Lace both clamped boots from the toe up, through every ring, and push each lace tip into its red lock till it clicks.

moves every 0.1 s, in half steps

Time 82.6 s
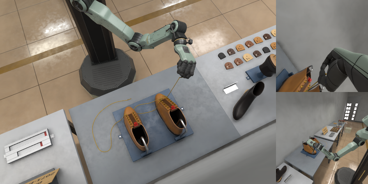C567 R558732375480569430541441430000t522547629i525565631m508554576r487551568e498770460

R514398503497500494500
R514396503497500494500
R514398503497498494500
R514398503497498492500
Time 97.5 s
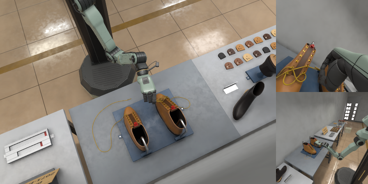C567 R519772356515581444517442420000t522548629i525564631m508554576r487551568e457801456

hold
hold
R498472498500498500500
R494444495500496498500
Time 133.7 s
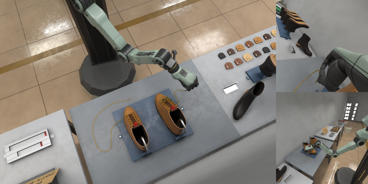C567 R575772379525595481582469452000t523548629i525563631m508554576r487552568e481779444

R539548515506482501500
R537548515506482499500
R533544513504484500500
R529540512504486500500
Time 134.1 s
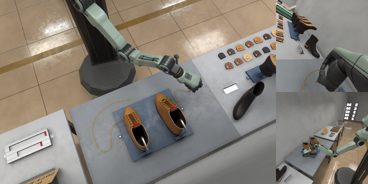C567 R583782382525596488588472462000t523548629i525563631m508554576r487552568e482778443

R521534510502492500500
R512528505502496500500
R508526503
R506524501
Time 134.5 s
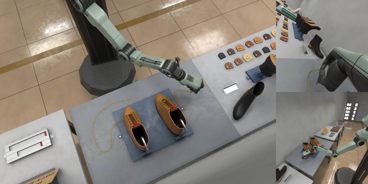C567 R587789384526596491590473466000t523548629i525563631m508554576r487552568e482778444

R504524504
R502520504
R498518500
R492512495
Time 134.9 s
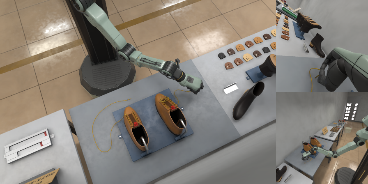C567 R587794384526596491590472466000t523548629i525563631m508554576r487552568e481780445

R485512491
R481512492
R477514492
R477516490
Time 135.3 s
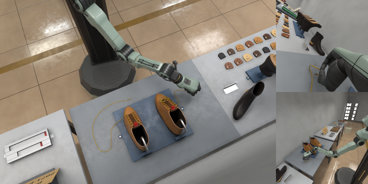C567 R583797383526596490590472466000t523548629i525563631m508554576r487552568e478782445

R475516488
R475516488
R477518490
R481518492
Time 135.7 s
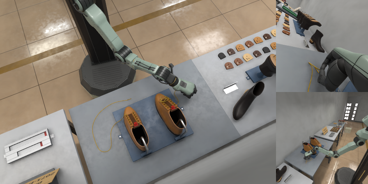C567 R578800380526596490590472466000t523548629i525563631m508554576r487552568e475785445

R485522493
R490522495
R494512499
R498502500
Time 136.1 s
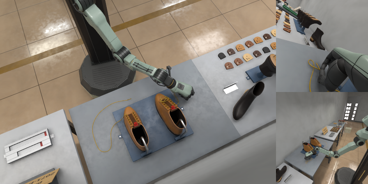C567 R576804379526596491590472466000t523548629i525563631m508554576r487552568e472787445

hold
hold
R495500490496506502500
R488500481495514506500
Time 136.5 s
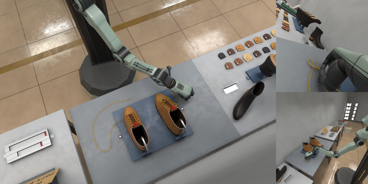C567 R575804377524596488589473463000t523548629i525563631m508554576r487552568e472787445

R486500479495520506500
R486500479495520506500
R487500485493514509500
R487500493491508509500
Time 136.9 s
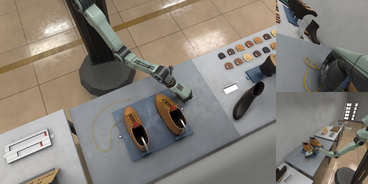C567 R571804373517597481585476454000t523548629i525563631m508554576r487552568e473787447

R493502507491498507500
R496502518493488507500
R498502522493484507500
R500500520492486505500
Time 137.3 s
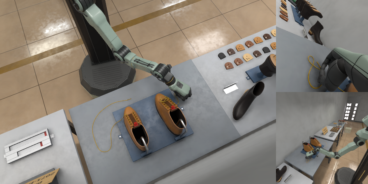C567 R570805377514596476590477462000t523548629i525563631m508554576r487552568e473789449

R499500512496492502500
R500500504
hold
hold
hold
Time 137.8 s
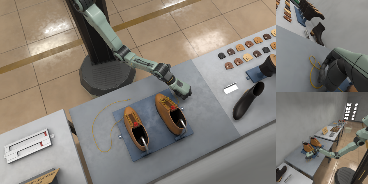C567 R570805378514596475591477464000t523548629i525563631m508554576r487552568e472790449

Rt500506496i501495496m500499503r500499502
Rt500499498i500502498m500498509r500499506
Rt499494499i499508499m500499508r500496509
Rt500493500i499508500r500497508
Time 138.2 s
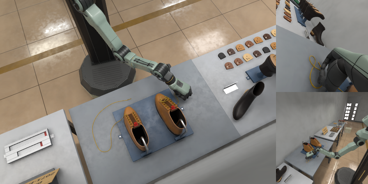C567 R570805378514596475591477464000t522545628i525568630m508553584r487549575e472790449

Rt500494501m500500503r500499506
Rm500500503r500500503
hold
R500498500m500500503
R500490500502508502500
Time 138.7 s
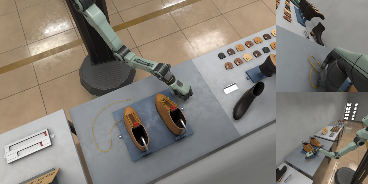C567 R570805378514596475591477464003t522541629i524572631m508553587r487548579e472790449

R500482500506516503500t500501500m500500502
R502482498508522503500
R504486496508528503500
R506492497510530505500
